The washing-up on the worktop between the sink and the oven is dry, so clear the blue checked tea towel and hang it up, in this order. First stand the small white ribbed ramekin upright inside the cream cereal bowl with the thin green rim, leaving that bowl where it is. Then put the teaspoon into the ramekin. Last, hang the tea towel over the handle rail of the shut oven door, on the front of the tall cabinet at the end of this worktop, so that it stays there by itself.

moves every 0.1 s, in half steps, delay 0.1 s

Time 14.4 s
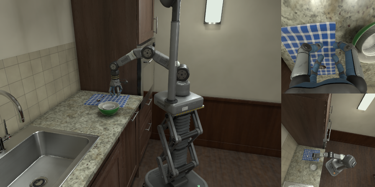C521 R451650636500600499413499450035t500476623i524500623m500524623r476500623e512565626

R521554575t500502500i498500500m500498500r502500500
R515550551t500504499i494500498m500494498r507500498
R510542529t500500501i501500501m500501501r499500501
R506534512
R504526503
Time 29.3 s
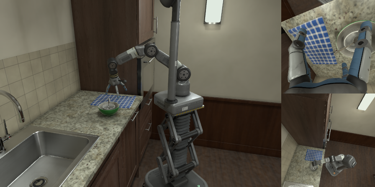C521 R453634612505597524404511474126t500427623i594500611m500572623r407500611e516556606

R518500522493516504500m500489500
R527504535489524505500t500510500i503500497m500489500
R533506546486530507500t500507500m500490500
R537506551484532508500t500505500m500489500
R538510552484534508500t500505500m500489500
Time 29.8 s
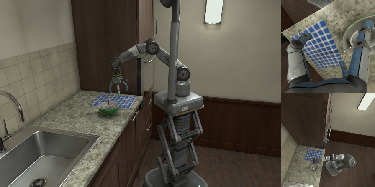C521 R459635621504599514400505493098t500443624i593500611m500555624r404500609e521550613

R542518555486532507500t500506500m500489500
R545528560486530507500t500507500m500489500
R545540560489524505500t500508500m500496500
R542552559493516504500t500508500m500496500
R538558552t500508500
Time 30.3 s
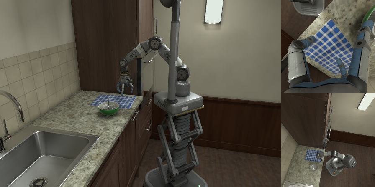C521 R470644636500600501402500519075t500453624i593500611m500542624r404500609e525548624

R535556545t500499500i503500497m500494499
R525544532t500505499i502500499m500486497r502500502
R517528520t500504499i503500497m500496499r500500499
R511512508t500503500m500504501
R505500502m500507501
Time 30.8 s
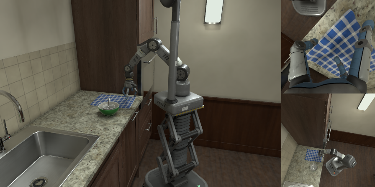C521 R476656646499600500402500520061t500461623i595500610m500535623r406500610e523551629

Rr497500497
Rr497500497
R502500499
R500510500
R500524500
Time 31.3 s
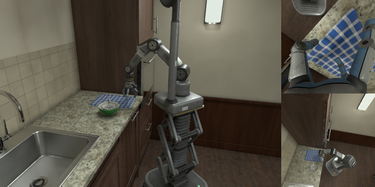C521 R476657646499600500402499520066t500460623i596500609m500539623r407500612e523552629

R500536500
R500540500
R500536500
R502526499
R504514498
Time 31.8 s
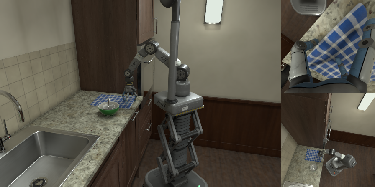C521 R475666646500600500402500520066t500460623i596500609m500539623r407500612e518558631

hold
hold
hold
Rt500505500m500495501
hold
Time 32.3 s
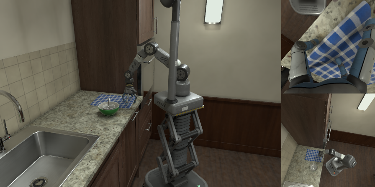C521 R475668646499600500402499520065t500461623i596500609m500539623r407500612e518558631

Rt500505500
R504498500499500498500t500506500m500495500
Rt500506500m500494500
R504500498t500506500
R504500498t500506500m500494500
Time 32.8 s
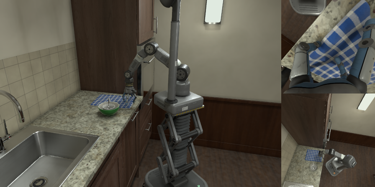C521 R475667646499600500402499520052t500471623i596500609m500536624r407500612e518558631

Rt500506500m500494500
Rt500506500m500494500
Rt500506500m500494500
Rt500506499m500494499
Rt500507499m500493499
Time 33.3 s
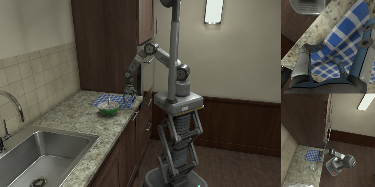C521 R475667646499600500402499520040t500478624i596500609m500532624r407500612e518558631

Rt500506499
Rt500506500m500494500
Rt500505500
Rt500506500m500494500
Rt500506499
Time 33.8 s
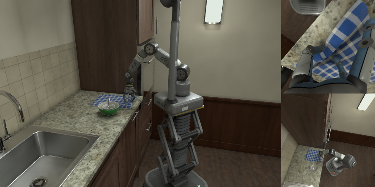C521 R475667646499600500402499520029t500485624i596500609m500528624r407500612e518558631

Rt500507499m500493499
Rt500506499m500493499
Rt500506500
Rt500505500m500494500
Rt500506500
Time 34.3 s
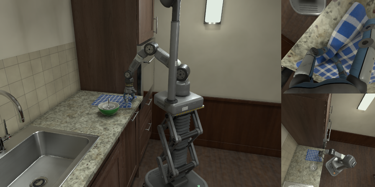C521 R475667646499600500402499520019t500492624i596500609m500524624r407500612e518558631

Rt500507499m500499499
Rt500507499m500499499
Rt500507496m500489496
Rt500516488i497500502m500473487r499500499
Rt500524479i495500504m500463475r501500501
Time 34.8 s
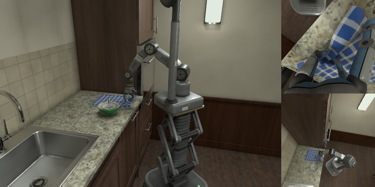C521 R476668646500600500402500520002t500501621i595500609m500516621r408500612e518558631

Rt500523479i495500504m500466474r504500503
Rt500522480i495500504r504500503
Ri495500504r505500503
Ri494500504r505500503
Ri494500504r505500503
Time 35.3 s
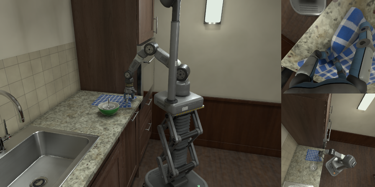C521 R475668646500600500402500520000t500502620i587500616m500515620r415500617e518558631

Ri494500503r506500503
Ri494500503r506500503
Ri495500503r506500503
Rr506500503
Ri497500502r504500502
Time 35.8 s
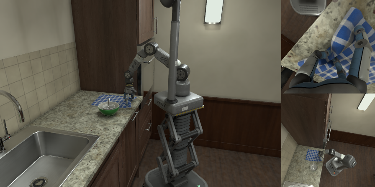C521 R475667646500600500402500520000t500502620i579500620m500515620r423500621e518558631

Ri496500502
Ri496500502
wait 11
R503496501
R504486500
R506468499501502502500m500468475
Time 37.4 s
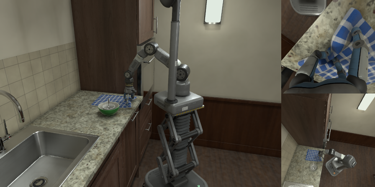C521 R476666646500600500402500520000t500502620i576500622m500515620r424500621e519557631

R508440498500502504500
R512414496501502506500
R513398495501502506500
R515390494501502506500
R516386496503502505500
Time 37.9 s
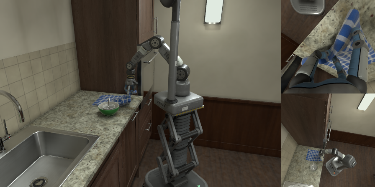C521 R478644645494600501403494522000t500502620i576500622m500515620r424500622e531543626

R516386496503502505500
R516386496501502506500
R519388497501502506500
R524388499502502508500
R530390501503502510500
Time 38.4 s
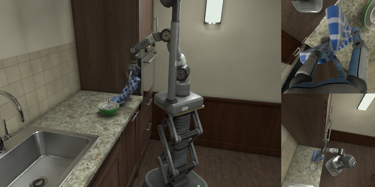C521 R483610645487599503404486524000t500502620i576500622m500515620r424500622e549532620

R535392502502502513500
R540394504503502514500
R547396508505502518500
R552398509506500520500
R558402508507500521500
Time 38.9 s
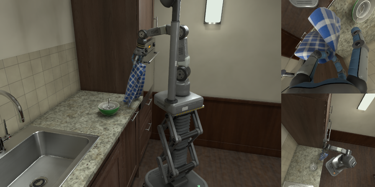C521 R493585647473596507407472525000t500502620i576500622m500515620r424500622e570528611

R562406511507500521500
R562414511505500522500
R556424512506500520500
R540444508505500513500
R525466505502500508500
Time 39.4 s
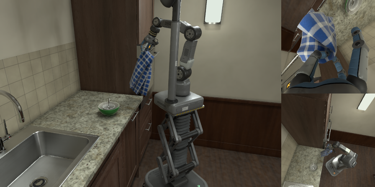C521 R507563649456589511414454523000t500502620i576500622m500515620r424500622e583530600

R513484504
hold
hold
hold
hold
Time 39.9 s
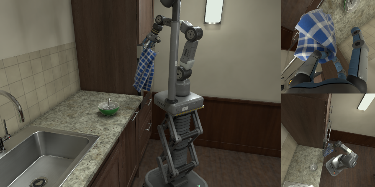C521 R508562650455588511415453523000t500502620i576500622m500515620r424500622e584530599

hold
R501500502
hold
hold
hold
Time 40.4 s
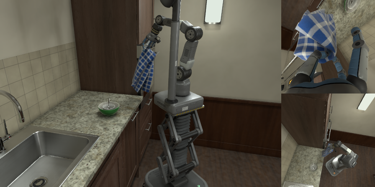C521 R508562650455588511415453523000t500502620i576500622m500515620r424500622e584530600

hold
hold
hold
hold
hold
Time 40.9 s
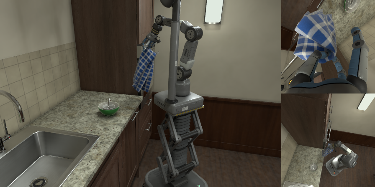C521 R508562650455588511415453523000t500502620i576500622m500515620r424500622e584530600

hold
hold
hold
hold
hold
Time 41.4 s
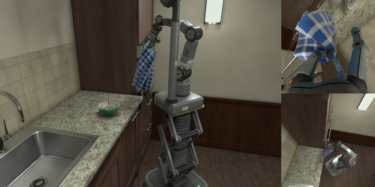C521 R508562650455588512415453523000t500502620i576500622m500515620r424500622e584530600

hold
hold
hold
hold
hold
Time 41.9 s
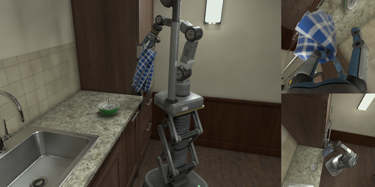C521 R508562650455588511415453523000t500502620i576500622m500515620r424500622e584530600

hold
hold
hold
hold
hold
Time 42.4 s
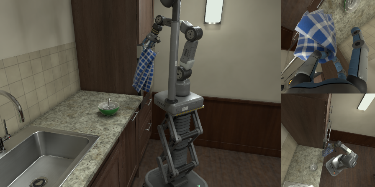C521 R508562650455588511415453523000t500502620i576500622m500515620r424500622e584530600

hold
hold
hold
hold
hold
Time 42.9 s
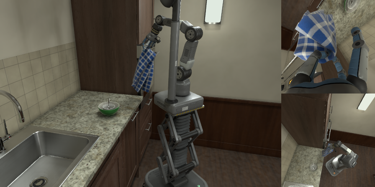C521 R508562650455588511415453523000t500502620i576500622m500515620r424500622e584530600

hold
hold
hold
hold
hold
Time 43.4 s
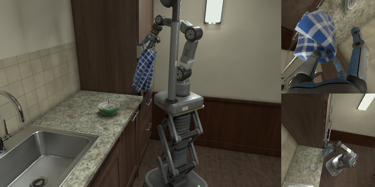C521 R508562650455588511415453523000t500502620i576500622m500515620r424500622e584530600

hold
hold
hold
hold
R508490507502502504500
R518480518503502510500
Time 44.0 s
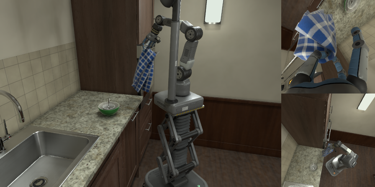C521 R509561651453587512416452523000t500502620i576500622m500515620r424500622e584530599

R531464534504504516500
R543448548507506521500
R548440558509508527500
R552436566510510529500
R551438573513510529500
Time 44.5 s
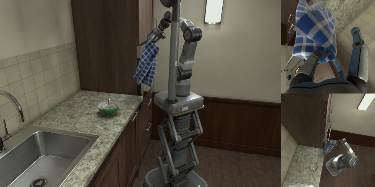C521 R519548664438576520428435524000t500502620i576500622m500515620r424500622e578530593

R547442579514510531500
R544446581515510533500
R540450583515510533500
R537456585515508533500
R530460586516508535500
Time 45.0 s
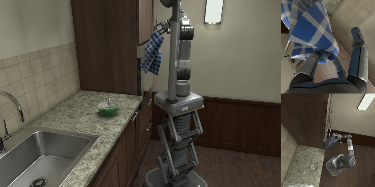C521 R530532689420548535456412518000t500502620i576500622m500515621r424500622e571528603

R526464586517508534500
R523468585517508534500
R522470583517508534500
R522470583517508534500
R521470584516508532500
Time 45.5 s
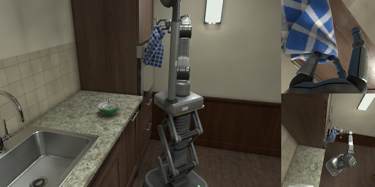C521 R536523712412515546486401506000t500502620i576500622m500515621r424500622e573528618

R519470585516508532500
R516472588517508534500
R510474589517508534500
R493476587516506530500
R478482583513504525500t500521481
